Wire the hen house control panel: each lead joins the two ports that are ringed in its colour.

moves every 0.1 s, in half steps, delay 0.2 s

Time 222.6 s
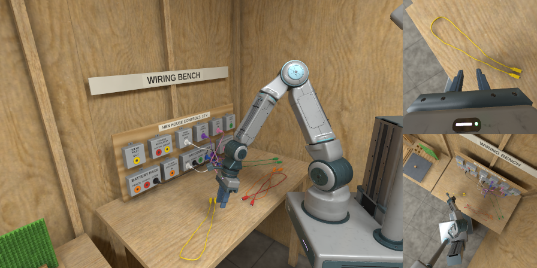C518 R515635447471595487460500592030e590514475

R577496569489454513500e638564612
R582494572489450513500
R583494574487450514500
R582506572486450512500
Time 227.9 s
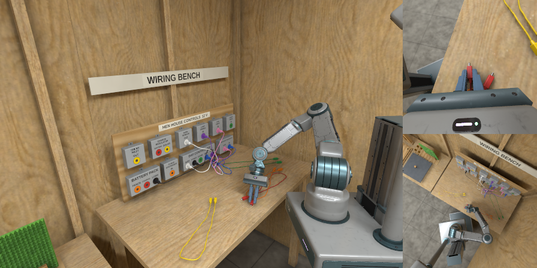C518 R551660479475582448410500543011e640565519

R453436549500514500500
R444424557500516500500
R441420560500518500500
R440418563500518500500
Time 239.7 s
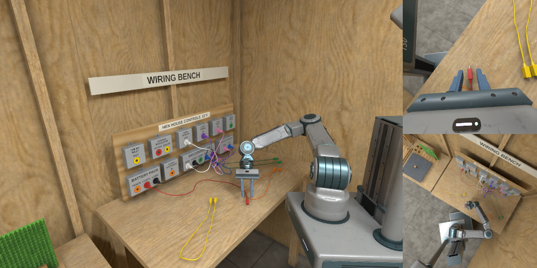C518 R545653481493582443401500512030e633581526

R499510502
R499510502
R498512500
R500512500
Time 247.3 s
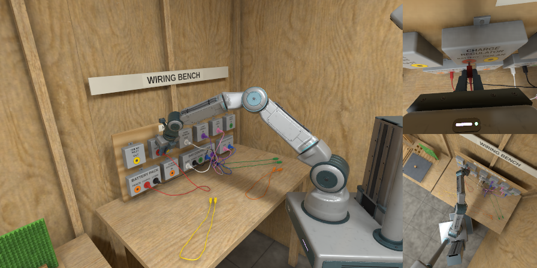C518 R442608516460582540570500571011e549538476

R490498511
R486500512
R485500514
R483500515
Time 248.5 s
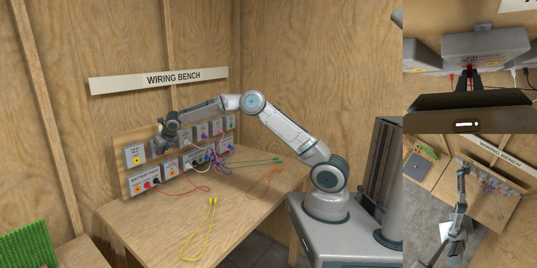C518 R440608518460583539570500571011e548540476

R495500505
R499500502502500501500
R500500500
hold
hold
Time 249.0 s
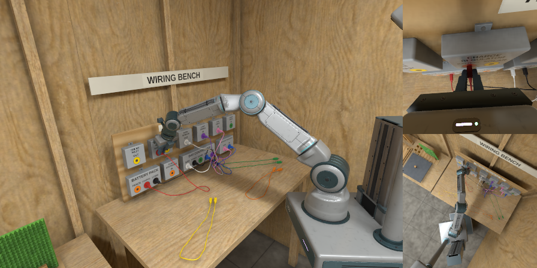C518 R440608518460583540570500571011e548539476

R500500500500500502519
R500500498
hold
hold
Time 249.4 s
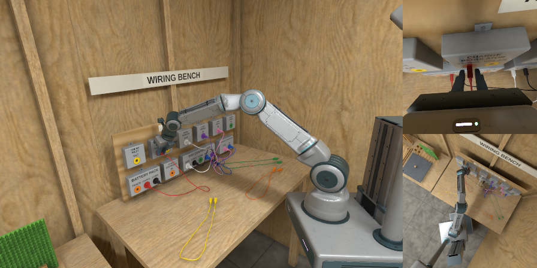C518 R440608518459582540570500571030e548539476

R502496500
R508482498
R514466490
R532452473500502500500
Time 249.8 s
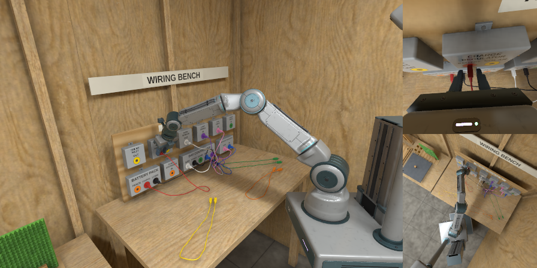C518 R441607517459582540570500571030e549538475

R554450460500504498500
R582468473500514500500
R603496501500526500500
R613518523500536500500e553452474
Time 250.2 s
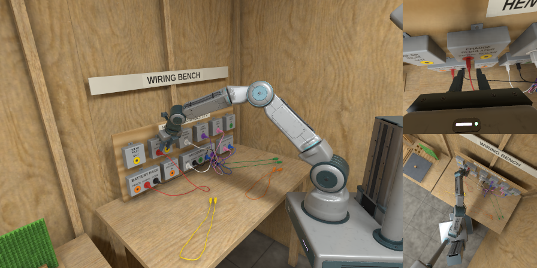C518 R451598512461582542573500568030e557528470

R615524529498538499500
R614526533498538499500
R614526535500538500500
R614528533500538500500
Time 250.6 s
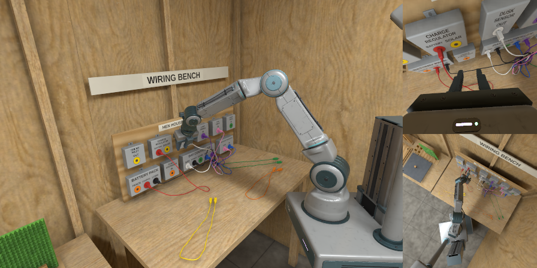C518 R471602516471582549586501551030e566520466

R615526531500538500500
R616526533500538498500
R614526533500538498500
R614528533500538498500e528490497
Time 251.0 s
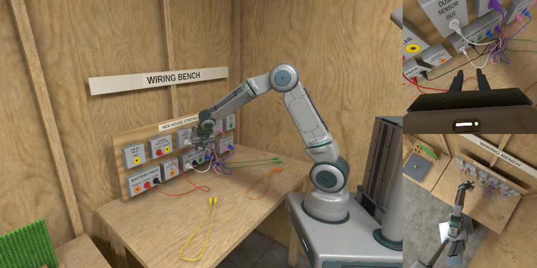C518 R494607523484582555596501527030e573515462

R614526533500538500500e527490501
R616526533500538500500
R613524531500538500500
R613526531500538500500
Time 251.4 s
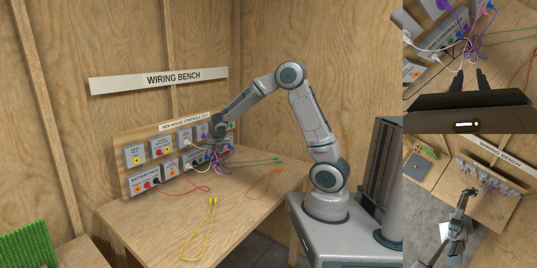C518 R520613531501582557600501497030e580512460

R614526533500538498500
R614526533500538498500
R614526533500538500500
R614526533500536500500
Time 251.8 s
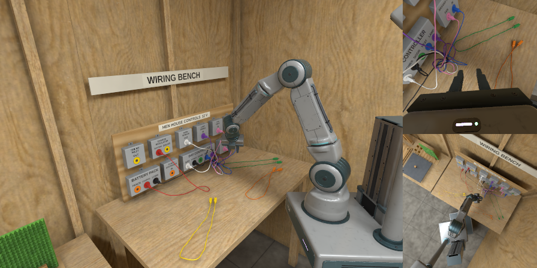C518 R542618537516582555596500471030e582511461

R614526533500536500500
R613526531500538500500
R611526532500538500500e512508532
R613526531500536500500
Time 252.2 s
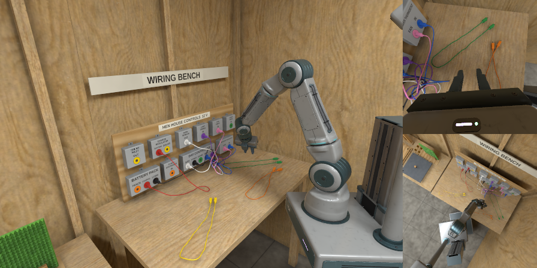C518 R562623543528582550587501451030e584512464

R614524533500536500500
R611524532500536500500
R609528532500536498500
R604540529500534500500
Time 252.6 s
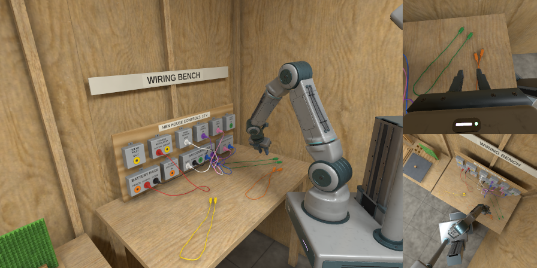C518 R588628551541582540569501428030e586515473

R594554528500532500500
R571568521500524500500e494542566
R547576515500516500500e485546564
R524568506500508500500e481540548
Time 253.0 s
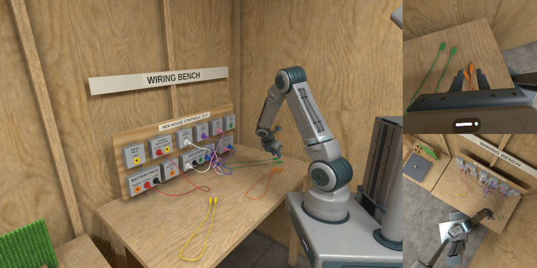C518 R605637556548582531553500415030e586519481

R509550502
R500528500
hold
hold
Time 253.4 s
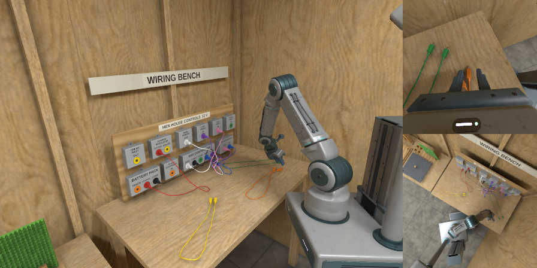C518 R610650557550582528549500413030e582528492

hold
hold
R500500500500500500492
R500502502
R503506503
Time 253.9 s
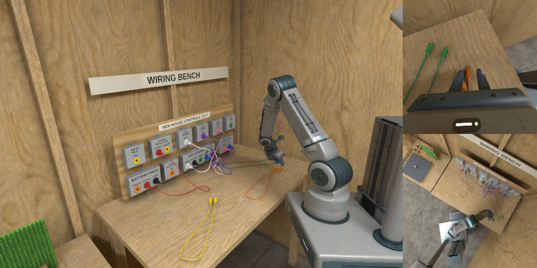C518 R610650557550582528549500413028e582528492

R505508505
R505510505
R505508505
R505508505
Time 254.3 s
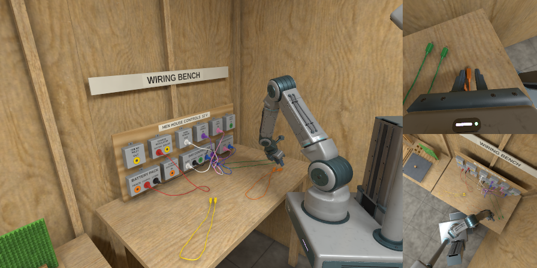C518 R610651558550582528549500413022e582529493

R505508505
R505510503
R505510503500502498500
R505508503
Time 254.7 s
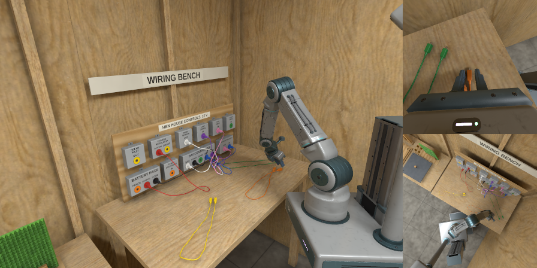C518 R611653559550582528549500413022e581530495

R503508505
R503508505
R505508505
R505508505
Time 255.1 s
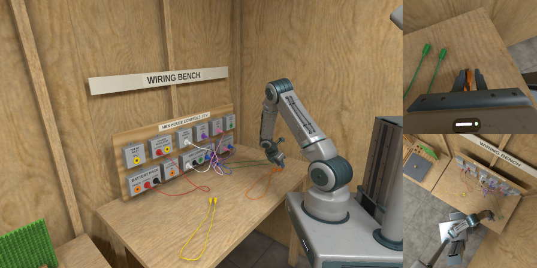C518 R612655560551582528548500412022e580532496

R503510503
R500512500
R500510500
R500510500
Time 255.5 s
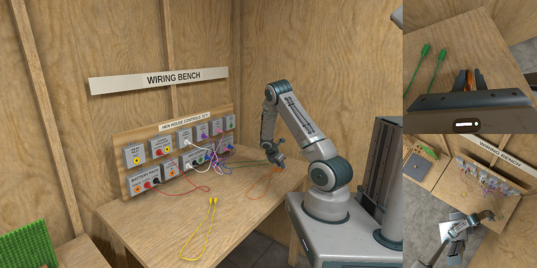C518 R613656560551582528548500412022e580533497

R500510500
R500510498
R500508500
R502508501
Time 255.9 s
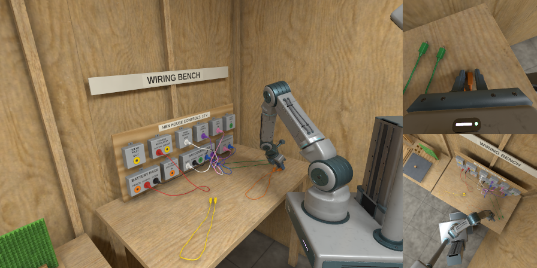C518 R613659560551582528548500412022e578535499

R502506501
R502506501
R502506500
R502506501
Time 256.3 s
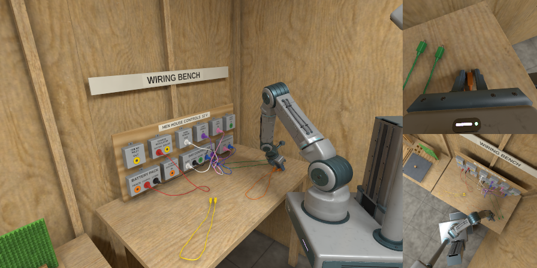C518 R613660561551582528548500412022e578536499

R500500500
hold
hold
hold
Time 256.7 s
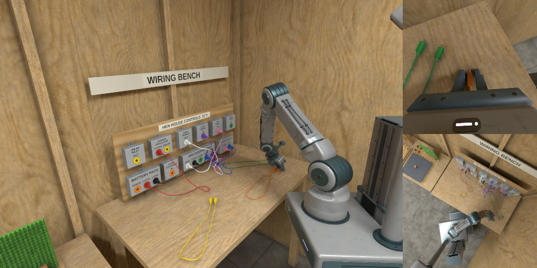C518 R613660561551582528548500412022e578537500

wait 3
R500498498
R495498497
R490498494
R486498493
R488498493
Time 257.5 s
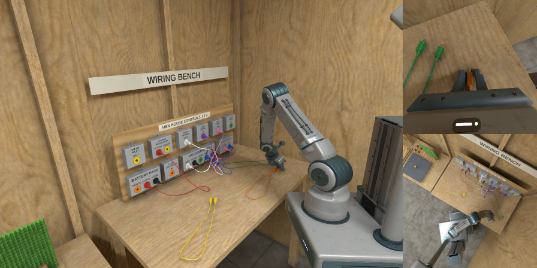C518 R612660560551582528548500412022e577536499

R488500495
R488500495500500500477
R491500496
hold
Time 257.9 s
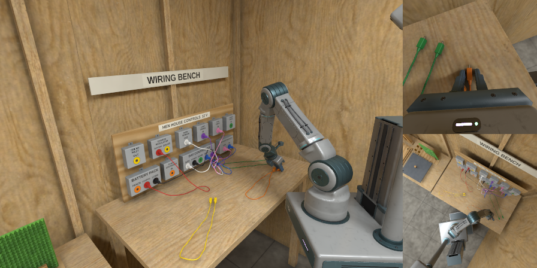C518 R610660559551582528548500412020e576536498

hold
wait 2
R488484495500498500500
R473468490500494500500
R452446481500488500500
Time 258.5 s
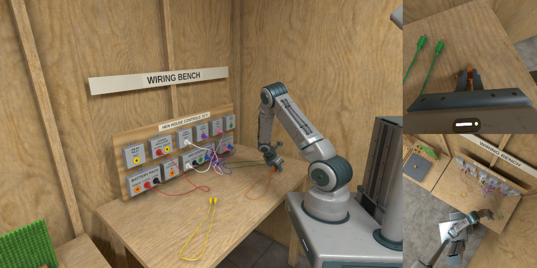C518 R610660559551582528548500412011e576535497

R440430476500486500500
R430418474500484500500
R427414473500484500500e526442432
R425412472500482500500
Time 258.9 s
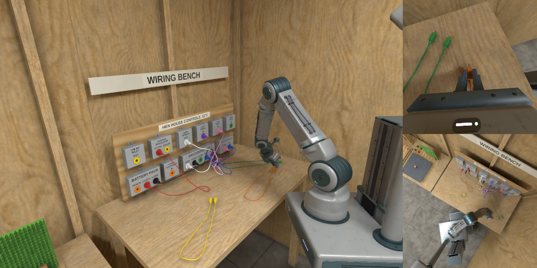C518 R600648555548582532555500417011e577525486

R425412472500482500500
R422414470500482500500
R421416473500480500500
R415420474500476500500
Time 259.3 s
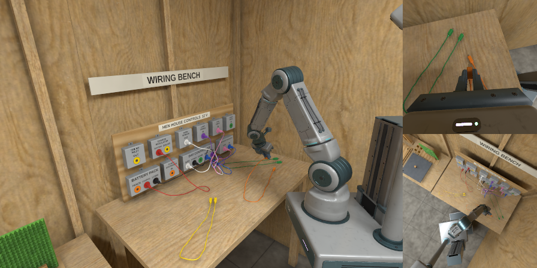C518 R584631549544582538565500424011e583515472

R409426474500472500500
R400436474500466500500
R395446475500460500500
R389454477500454500500
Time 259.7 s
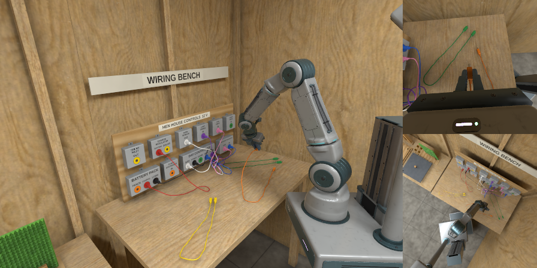C518 R567615544536582545577501437011e586510461

R383464478500450500500
R379474479500446500500
R378482481500442500500
R378488481500440500500e491504506
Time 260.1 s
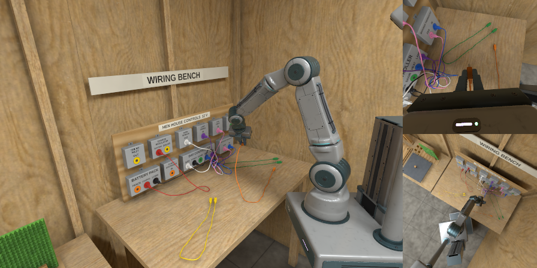C518 R547607539523582553592500461011e586509457

R378492483500440500500
R378494483500440500500
R376494484500438502500
R376492484500438502500
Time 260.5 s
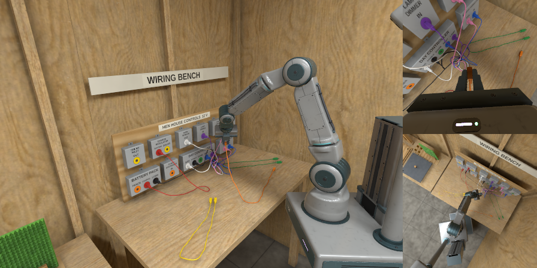C518 R520604535497582557600500505012e583511458

R378492483500440502500
R378498483500440500500
R383508484502442500500e474530554
R404538487500452502500
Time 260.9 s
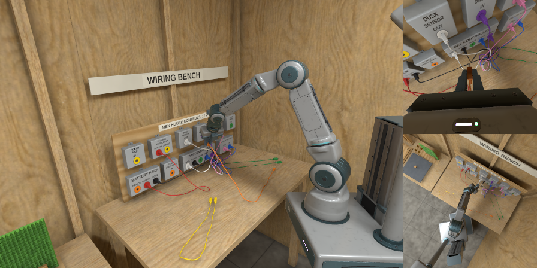C518 R498603532476582552591500541012e579513462

R432572492500466502500
R464598495500482502500
R484606496500492500500
R485602491
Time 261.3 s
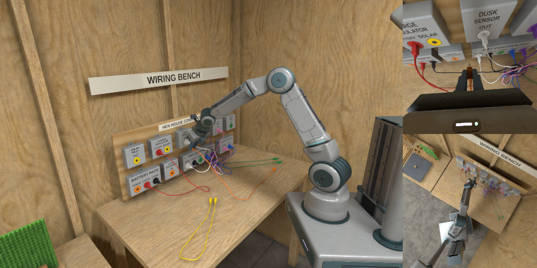C518 R477612529459581541571500570012e570521473

R474592486
R450570475
R437550471
R433542482
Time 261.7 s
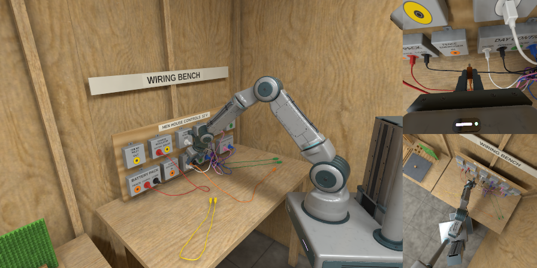C518 R473632527459582540570500572012e557529472

R442546498
R458544513
R473534515
R488518511
